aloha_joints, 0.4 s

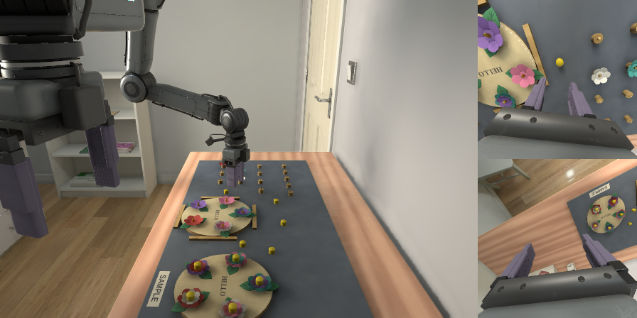R joints -24 102 9 126 -71 0 130, 326 -430 374, 0 0 -100, 0 100 0, 94. L joints -23 4 6 102 -35 -78 21, 277 265 67, 0 -1 -100, 16 99 -1, 44. Torso joints 747. Base. Camera 580 -662 530, -28 89 -37, 96 29 -1
[-0.395, 0.076, 0.113, 1.786, -0.614, -1.360, 0.365, 0.47, -0.414, 1.780, 0.160, 2.202, -1.248, 0.004, 2.263, 1.00, 0.747, 0.000, 0.000, 0.000]

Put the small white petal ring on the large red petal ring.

[-0.376, 0.056, 0.355, 1.732, -0.788, -1.322, 0.215, 0.47, -0.414, 1.781, 0.161, 2.202, -1.248, 0.004, 2.263, 1.00, 0.747, 0.000, 0.000, 0.000]
